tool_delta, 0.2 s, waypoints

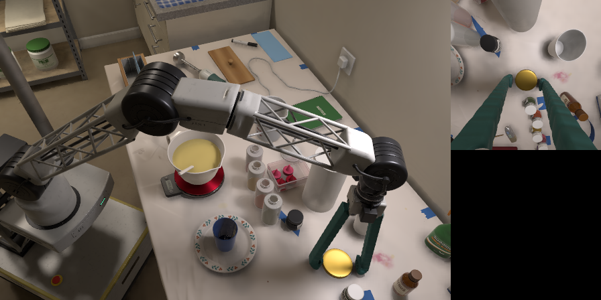R 337 1017 409, -2 99 -14, 99 0 -12, 106. Camera 1041, 0 77 64, 100 0 0

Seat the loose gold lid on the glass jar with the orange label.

R500500502500500500501
